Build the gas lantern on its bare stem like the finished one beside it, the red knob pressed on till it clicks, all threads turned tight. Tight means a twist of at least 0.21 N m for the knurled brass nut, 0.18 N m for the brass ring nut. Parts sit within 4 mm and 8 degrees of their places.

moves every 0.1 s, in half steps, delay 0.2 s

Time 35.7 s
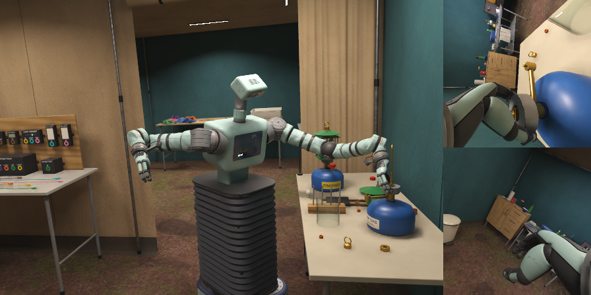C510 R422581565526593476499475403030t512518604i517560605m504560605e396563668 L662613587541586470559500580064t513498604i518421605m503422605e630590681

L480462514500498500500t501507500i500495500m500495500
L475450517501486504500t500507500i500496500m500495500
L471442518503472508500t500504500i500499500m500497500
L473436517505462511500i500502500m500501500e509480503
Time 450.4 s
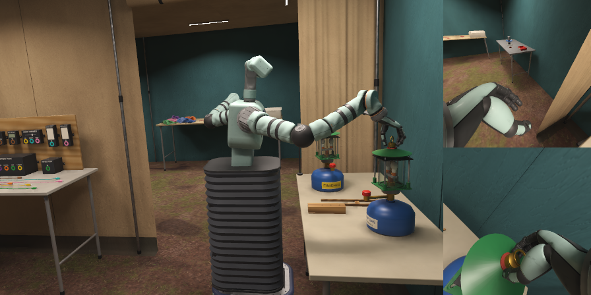C510 R662567586499600500600501503030t512517605i518560606m503560606e574553583 L550560857560574470476481405030t513482604i518439605m503440605e475555796

R498496501500436500500
R498496501499466498500
R498496501499490498500
hold
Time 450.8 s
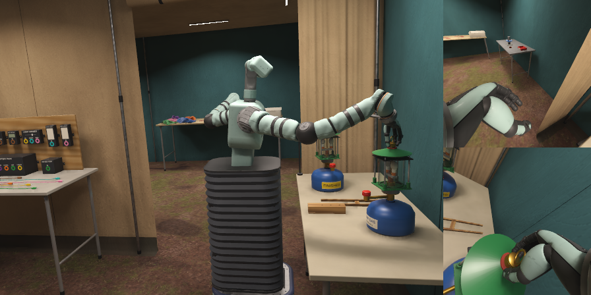C510 R662567586499600501581500558030t513518605i518561606m503560606e580549588 L550560857560574470476481405030t513482604i518439605m503440605e475555796

hold
Rt500504500i500496500m500496500
Rt500506500i500494500m500494500
Rt500506500i500494500
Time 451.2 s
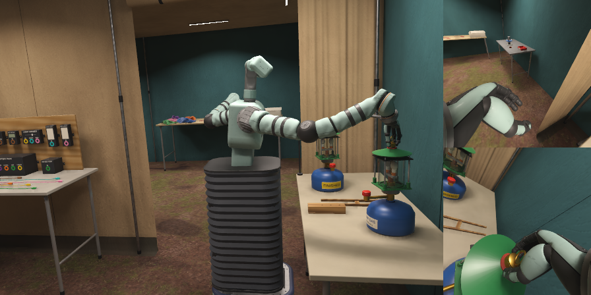C510 R662567586500600501580500560029t513518605i518560606m503560606e580549588 L550560857560574470476481405030t513482604i518439605m503440605e475555796

Rt500505500i500493500m500494500
Rt500500499i500498499m500494499
Rt500504499i499496499m500498499
Rt501510497i499493497m500498498
Rt501513497i499492498
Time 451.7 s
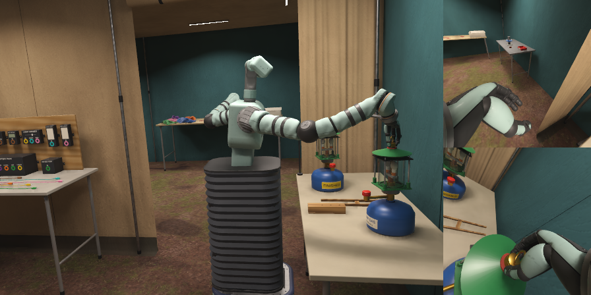C510 R662567586500600501580500560020t513521605i518555606m503554606e581549588 L550560857560574470476481405030t513482604i518439605m503440605e475555796

R497496500500504500500t501511497i500493498
R497496500500522500500
R497496500500544500500m501497499
R500496500500554500500i499492498e476520483
R500496500500556500500t501511498
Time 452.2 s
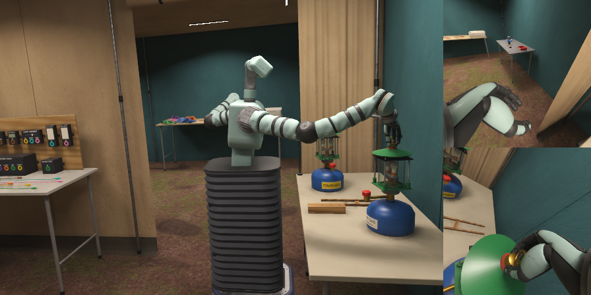C510 R662567586500600500587500549019t512523604i519555606m503554605e577551586 L550560857560574470476481405030t513482604i518439605m503440605e475555796

R498496501500556500500t502512497i499491498m500496499
R500496500500554500500t502513497
R500496500500554500500i499491497
R500496500500556500500
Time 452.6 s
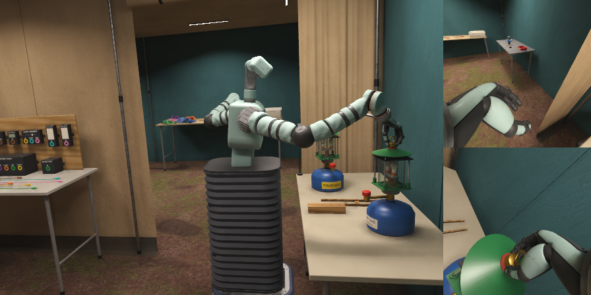C510 R662567586500600500600500509019t512523605i518555606m503554605e573553583 L550560857560574470476481405030t513482604i518439605m503440605e475555796

R499496498500556500500
R499496498500556500500
R500496500500556500500
R500496500500556500500
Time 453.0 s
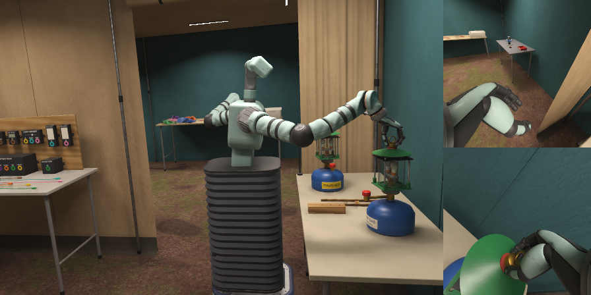C510 R662567586500600500594500467019t512523605i518554605m503553605e574551583 L550560857560574470476481405030t513482604i518439605m503440605e475555796

R499496498500556500500
R499496498500556500500
R500496500500556500500
R499496498500556500500
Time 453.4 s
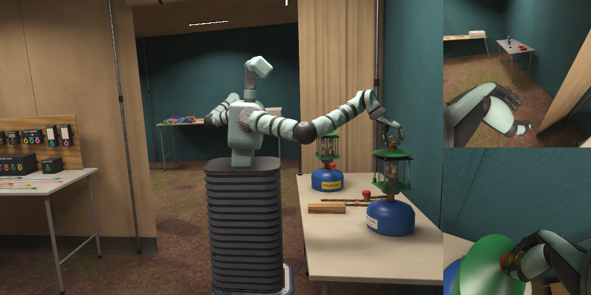C510 R662567586500600500572501430019t512522605i518554605m503553605e578549586 L550560857560574470476481405030t513482604i518439605m503440605e475555796

R499496498500556500500
R499496498500556500500
R499496498500554500500t504514496
R499496498498548501500
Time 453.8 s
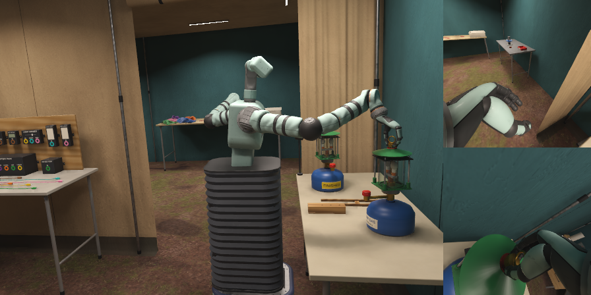C510 R662567586500600501536501407019t512522605i518554605m503553605e586546592 L550560857560574470476481405030t513482604i518439605m503440605e475555796

R500496500498532501500
R499496498500514500500
R499496498
hold
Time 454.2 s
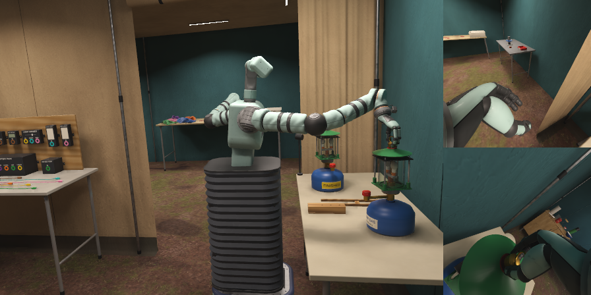C510 R662567586499600500507500400019t512522605i518554605m503553605e590544598 L550560857560574470476481405030t513482604i518439605m503440605e475555796

hold
Rt502507498i499496499m500498499
R499496498502496499500t499500500i500499500m500499500
R499496498502476499500t500499500i500501500m500501500
R500496500502450499500t500499500i500502500m500502500
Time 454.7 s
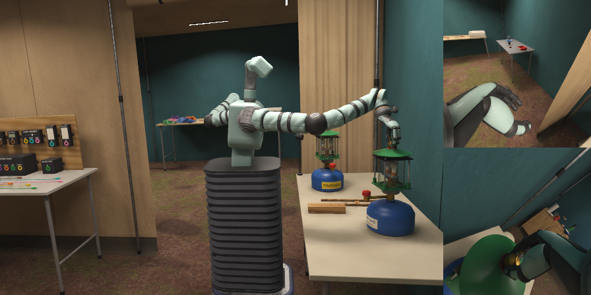C510 R662567586499600500507500400020t512521605i518554605m503553605e590544597 L550560857560574470476481405030t513482604i518439605m503440605e475555796

R498498501502422499500t501499500i500503500m500503500
R497498500502400499500t500498500i500503500m500503500
R497498500502388499500t500496500i500504500m500506500
R496496501502386499500t500497500m500504500
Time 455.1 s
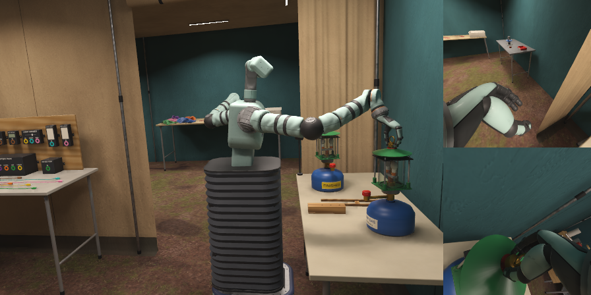C510 R663567586499600501559501419025t512519605i518557605m503557606e581549588 L550560857560574470476481405030t513482604i518439605m503440605e475555796

R497496500502388499500t501499500
R497496500502388499500t501501500i500501500
R497498500502388499500e508512509
R499498498503392498500
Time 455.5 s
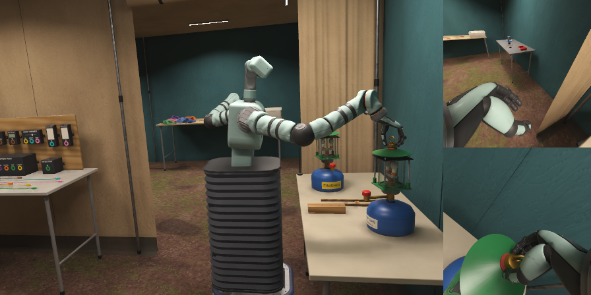C510 R662567586498600500600502492031t512517605i518560605m503560606e573552582 L550560857560574470476481405030t513482604i518439605m503440605e475555796

R500498500502412499500
R500496503500436497500
R498496501499466498500
hold
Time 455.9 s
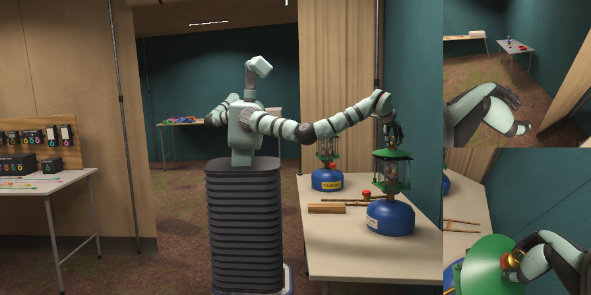C510 R662567586500600501583500556030t513518605i518560605m503560606e580550588 L550560857560574470476481405030t513482604i518439605m503440605e475555796

hold
R497496500500500500500t500504500i500497500m500497500
Rt500506500i500495500m500494500
Rt500506500i500494500
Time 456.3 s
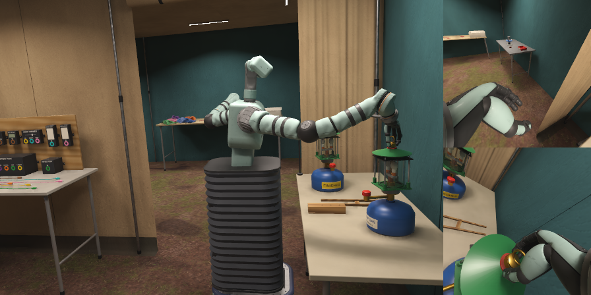C510 R662567586500600501580500560029t513519605i518560605m503560606e581549588 L550560857560574470476481405030t513482604i518439605m503440605e475555796

Rt500505500i500494500m500494500
Rt500500499i500499500m500494500
Rm500494499
Rt500507499i499495499m501499499
Rt501512498i499492498m501499499
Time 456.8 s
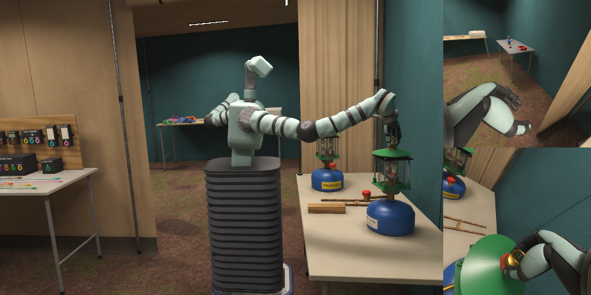C510 R662567586500600501580500560021t513521604i518556606m503552606e581549588 L550560857560574470476481405030t513482604i518439605m503440605e475555796

R497496500500504500500t501513498m501498499
R497498500500524500500m500497498
R497498500500544500500t501511497
R498498501500554500500i500492498
R500498500500556500500t501512497m500496499
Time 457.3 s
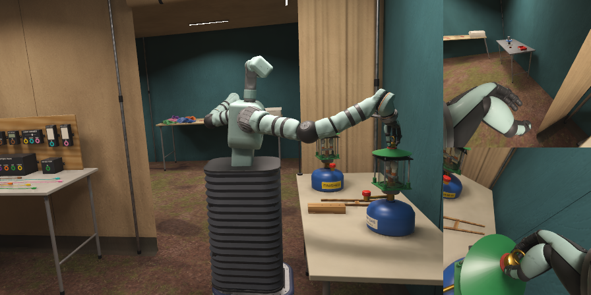C510 R662567586499600501587500549019t512523605i518555606m503554605e577551586 L550560857560574470476481405030t513482604i518439605m503440605e475555796

R500496500500556500500t502513496i499491497
R500496500500554500500t502514496i499490497m500495499
R500498500500554500500
R500496500500556500500i499491497
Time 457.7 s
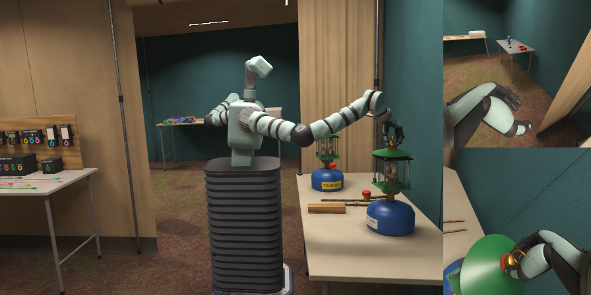C510 R662567586499600500600501508019t512523605i518555606m503553605e573552582 L550560857560574470476481405030t513482604i518439605m503440605e475555796

R500496500500556500500
R500498500500556500500
R500496500500556500500e518496512
R500496500500556500500
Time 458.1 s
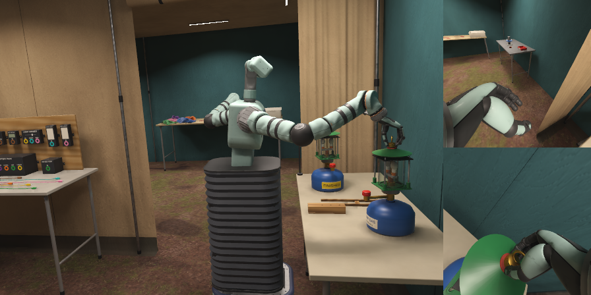C510 R662567586500600500594501466019t512522605i518554605m503553606e573551582 L550560857560574470476481405030t513482604i518439605m503440605e475555796

R500498500500556500500
R499496498500556500500t504515496
R502496499500556500500
R502496499500556500500
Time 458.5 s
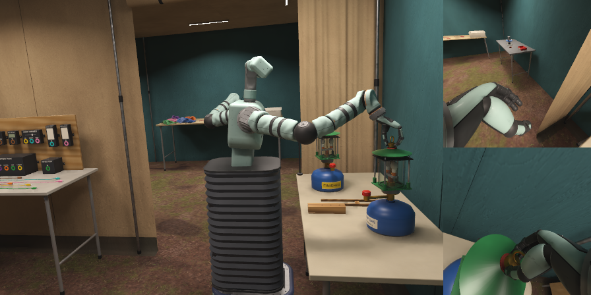C510 R662567586500600500572501430019t512522605i518554605m503553606e579549586 L550560857560574470476481405030t513482604i518439605m503440605e475555796

R500498500500556500500
R502498499500556500500
R502496499500554500500
R500496500500548500500
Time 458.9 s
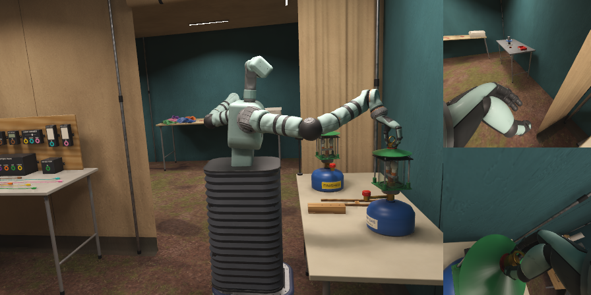C510 R662567586500600500536500407019t512522605i518554605m503552606e586546593 L550560857560574470476481405030t513482604i518439605m503440605e475555796

R502496499500532500500
R502496499501514502500
hold
hold
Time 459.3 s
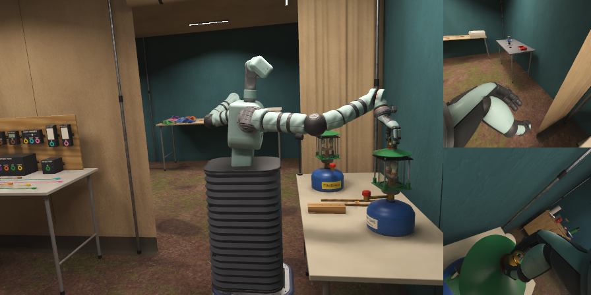C510 R662567586500600500507500400019t511522605i518554605m503553606e590544598 L550560857560574470476481405030t513482604i518439605m503440605e475555796

R499498498500500500500
hold
hold
hold
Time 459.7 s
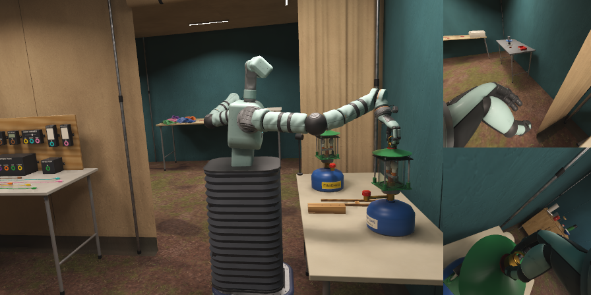C510 R662567586499600500506500400019t511522605i518554605m503553606e590544598 L550560857560574470476481405030t513482604i518439605m503440605e475555796

Rt504513497i500494499m501497498
R500496500502494499500t502506499i500497499m500499499
R500496500502474499500t500499500i500501500m500501500
R500498500503450500500
R500498500503422500500t500498500i500502500m500502500
R497498500502400499500t500498500i500502500m500502500
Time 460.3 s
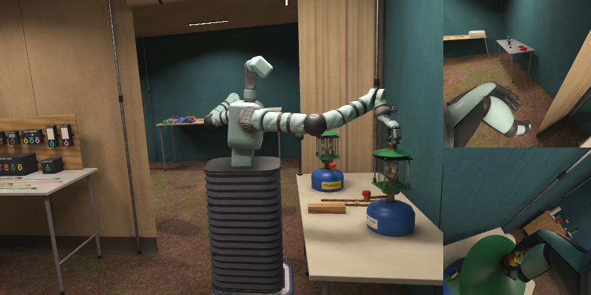C510 R662567586500600500520500402021t512521605i518555605m503554606e587546594 L550560857560574470476481405030t513482604i518439605m503440605e475555796

R497498500502390499500t500496500i500504500m500505500
R497496500502386499500i500504500m500506500
R496496498502386499500t501499500
R497496500502388499500i500502500
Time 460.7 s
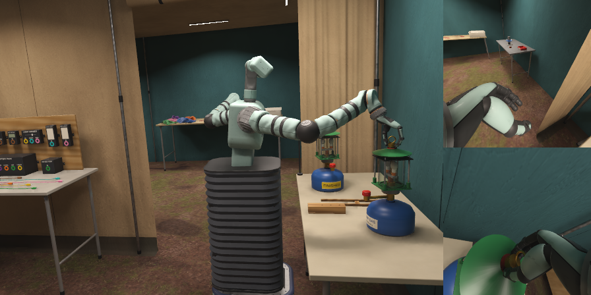C510 R663567586499600500581501442028t512518605i518558605m503558606e575551584 L550560857560574470476481405030t513482604i518439605m503440605e475555796

R497496500503388498500m501500500
R497498500503392498500
R500498500502412499500
R501496502500436500500
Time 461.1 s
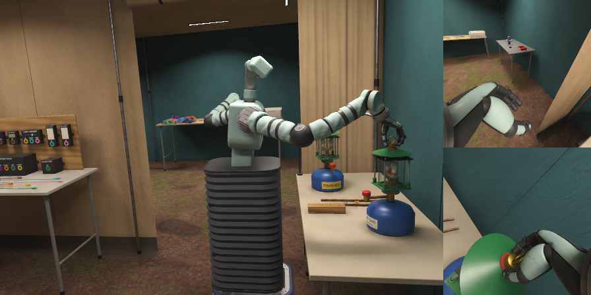C510 R662567586499600500597501524031t512517605i518560605m503561606e575552584 L550560857560574470476481405030t513482604i518439605m503440605e475555796

R500496503499466498500
hold
R497496500500500500500
R496496498
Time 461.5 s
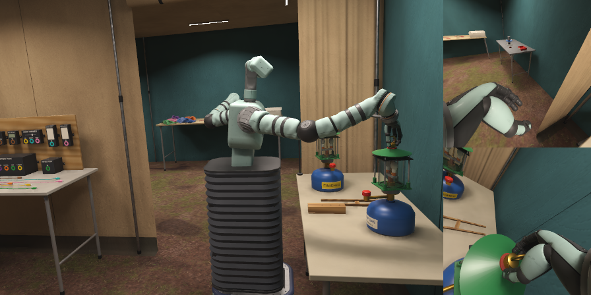C510 R662567586500600500580500560031t512517605i518561605m504561606e580549588 L550560857560574470476481405030t513482604i518439605m503440605e475555796

R497496500500500500500t500505500i500497500m500496500
Rt500507500i500495500m500494500
Rt500507500i500495500m500494500
Rt500506500i500495500m500494500
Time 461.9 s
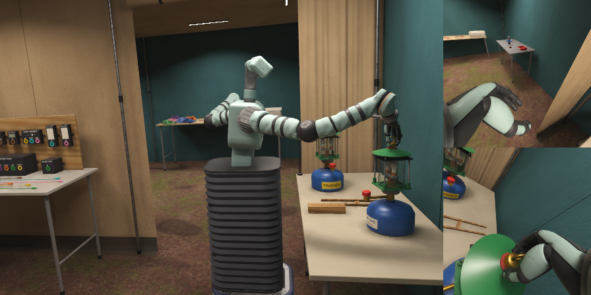C510 R662567586500600501580500560027t513519605i518559605m504559606e581549588 L550560857560574470476481405030t513482604i518439605m503440605e475555796

Rt500501500i500499500m500494500
Rt500505498i500498499m500498499
Rt501510497i499495498m500498498
Rt501513497i499493498m500498498
R497496500500504500500t501512497m500497499
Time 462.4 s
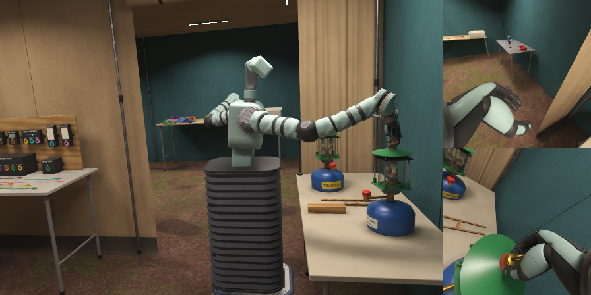C510 R662567586500600501580500560020t513522605i518556605m504554606e581549588 L550560857560574470476481405030t513482604i518439605m503440605e475555796

R496496501500524500500
R496498501498546501500
R496498501498554501500i500493498m500495498
R497496502500556500500t502512497i500492498
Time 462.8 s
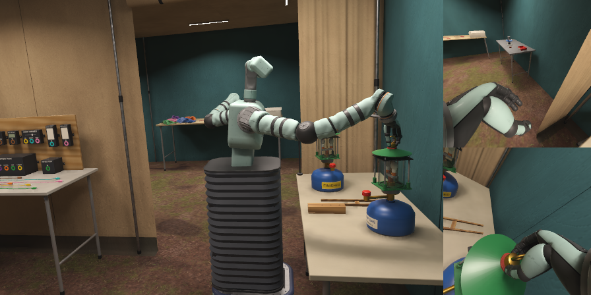C510 R662567586499600500590501544019t512524605i518556605m503554606e577551585 L550560857560574470476481405030t513482604i518439605m503440605e475555796

R498496501500556500500t502514497i500491498e480510489
R498496501500556500500
R498496501500556500500t503514496
R498498501499554498500
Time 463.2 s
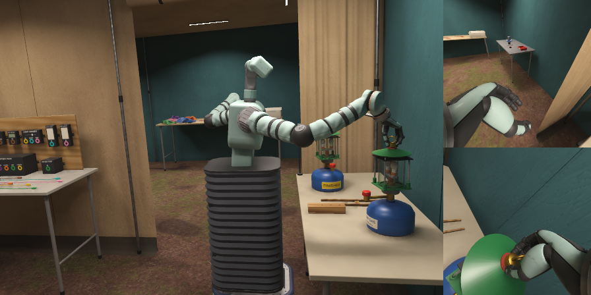C510 R662567586499600500600501502019t511524605i518556605m503554606e573552582 L550560857560574470476481405030t513482604i518439605m503440605e475555796

R500496500499554498500
R500496500500556500500
R500498500500556500500
R500496500500556500500
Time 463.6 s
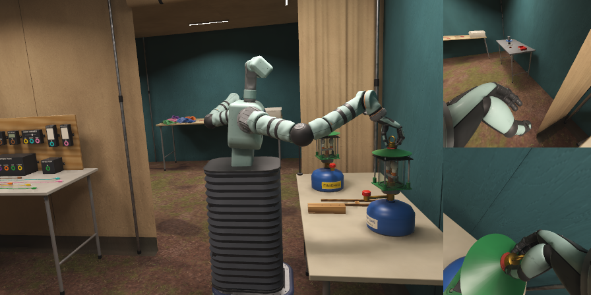C510 R662567586500600500592500461019t512524605i519556605m503554606e573551582 L550560857560574470476481405030t513482604i518439605m503440605e475555796

R500496500500556500500
R500498500500556500500
R499496498500556500500
R499496498500556500500
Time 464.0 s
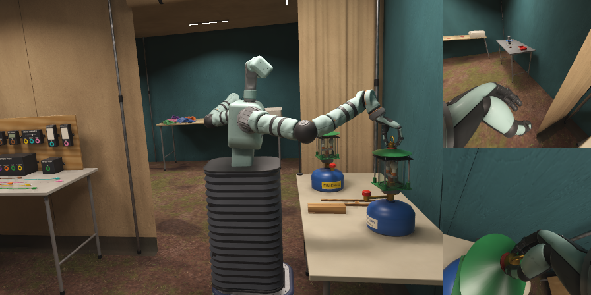C510 R662567586500600500567500426019t512524605i519555605m503554605e578548586 L550560857560574470476481405030t513482604i518439605m503440605e475555796

R499496498500558500500
R499498498500556500500
R499498498500554500500
R499496498500548500500
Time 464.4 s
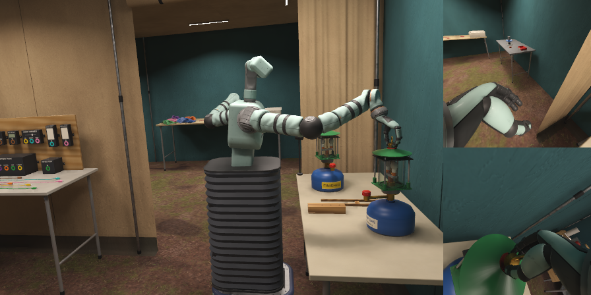C510 R662567586499600500530500405019t512523605i519555605m503554605e585545592 L550560857560574470476481405030t513482604i518439605m503440605e475555796

R499496498500530500500
R499496498500514500500
hold
hold
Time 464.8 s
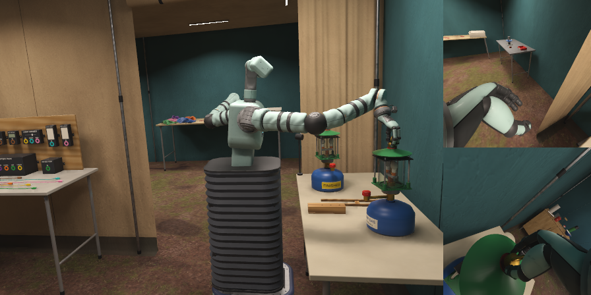C510 R662567586499600500506500400019t512523605i519555605m503554605e590543597 L550560857560574470476481405030t513482604i518439605m503440605e475555796

Rt503511497i499494498m500497498
R499496498499496498500t501504499i500498499m500499499
R499496498500476500500t500499500i500501500m500501500
R497496500500452500500t500499500i500502500m500502500
R497498500502422499500t500499500i500502500m500502500
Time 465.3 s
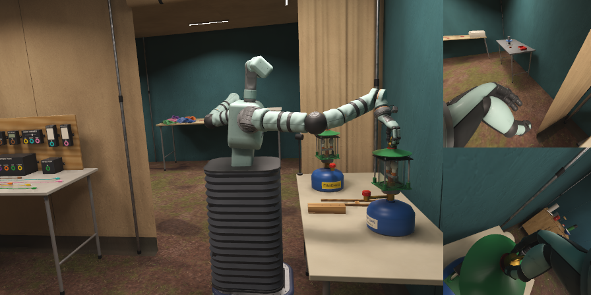C510 R662567586500600500510500400020t512522605i518555605m503554605e588544595 L550560857560574470476481405030t513482604i518439605m503440605e475555796

R497498500503398500500t500498500i500503500m500503500
R497498500502390499500t500495500i500505500m500505500
R497496500502388499500t500496500i500503500
R497496500502386499500t501498500
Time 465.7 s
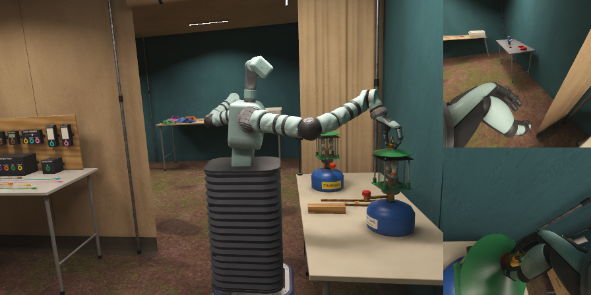C510 R662567586499600500567501426025t512520605i519558605m503557605e577549585 L550560857560574470476481405030t513482604i518439605m503440605e475555796

R497498500502388499500i499500500
R497498500502388499500
R499498498502392499500
R500498500502412499500
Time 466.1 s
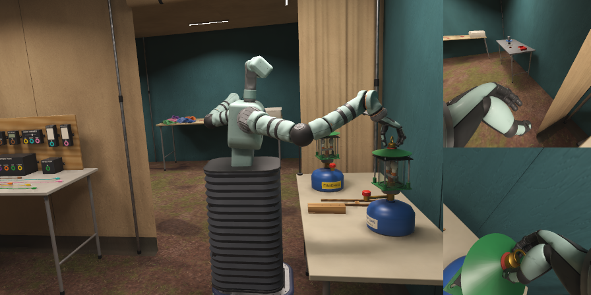C510 R662567586499600500600501502031t513517605i518561605m503561605e573552582 L550560857560574470476481405030t513482604i518439605m503440605e475555796

R500496503500436500500
R498496501499466498500
hold
hold
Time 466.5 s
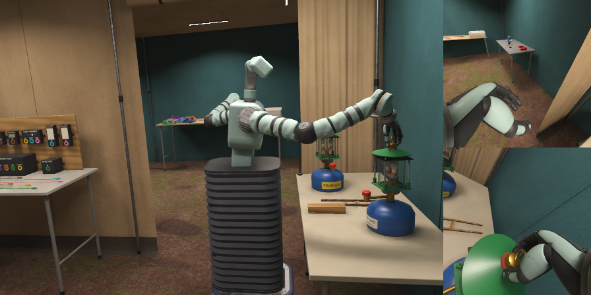C510 R662567586499600500582500558031t513517605i518561605m503561605e579549587 L550560857560574470476481405030t513482604i518439605m503440605e475555796

R497496500500500500500t500505500i500497500m501497500
Rt500507500i500495500m501495500
Rm500495500
Rt500506500i500495500m500495500
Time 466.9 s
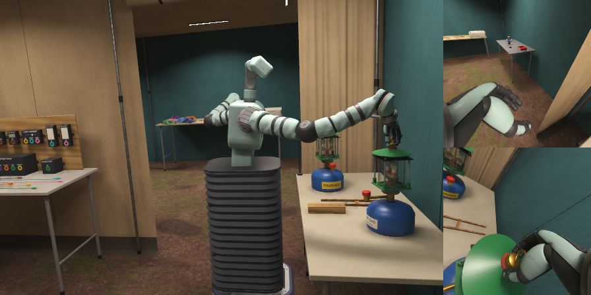C510 R662567586500600501580500559027t513519605i518559605m503559605e580549587 L550560857560574470476481405030t513482604i518439605m503440605e475555796

Rt500501500i500501500m500495500
Rt500503499i500499500m500499500
Rt501508498i500496499m500499499
Rt501511497i500493498m500498498
R498496501500504500500
R498496501498524501500m500496499
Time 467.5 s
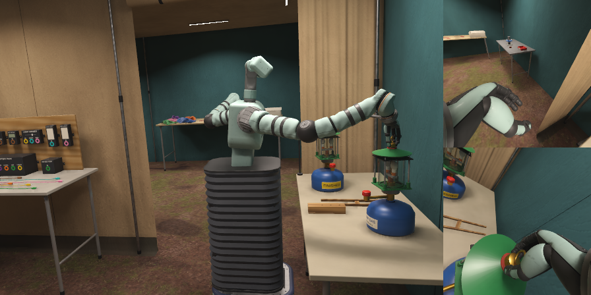C510 R662567586500600500581500559020t513523605i518557606m503556606e580549587 L550560857560574470476481405030t513482604i518439605m503440605e475555796

R498496501498550501500t501510497e473520482
R497496500500578500500i499494499
R500496500500600500500t501511497i499493499
R500496500500610500500t501512497i499492498
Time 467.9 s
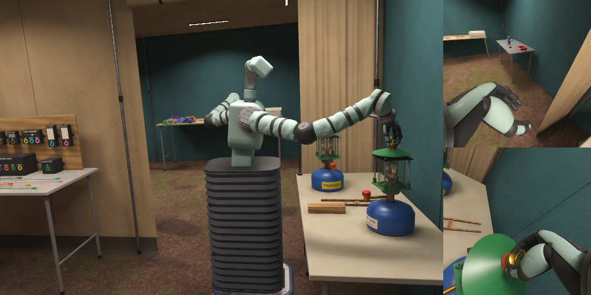C510 R662567586499600500594501535019t512524605i518556605m503555605e574552583 L550560857560574470476481405030t513482604i518439605m503440605e475555796

R500498500500612500500t501514496i499491497m500496498
R500498500500612500500e527486518
R499498498499612498500
R500498497499614498500
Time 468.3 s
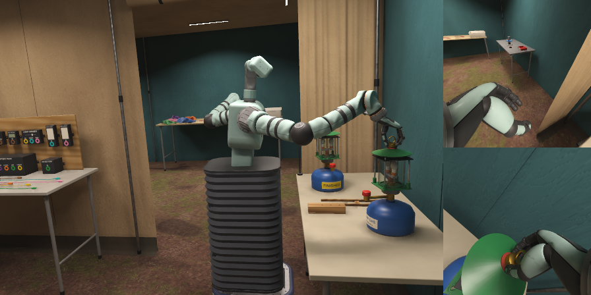C510 R662567586498600500589501455019t513524605i518556605m503555605e575549583 L550560857560574470476481405030t513482604i518439605m503440605e475555796

R500496497500610500500
R499496498500586500500
R498496497497558500500
R498496497497534500500
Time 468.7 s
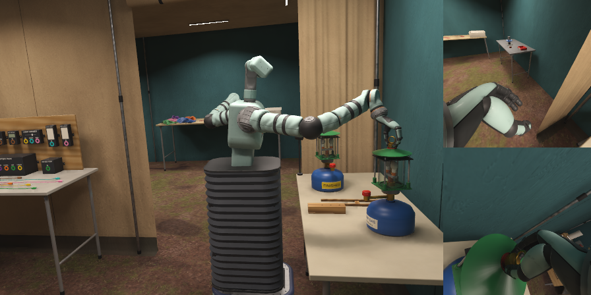C510 R662567586499600501527501404019t512524605i518556605m503555605e587544594 L550560857560574470476481405030t513482604i518439605m503440605e475555796

R496496498500514500500
R496496498502504499500
hold
hold
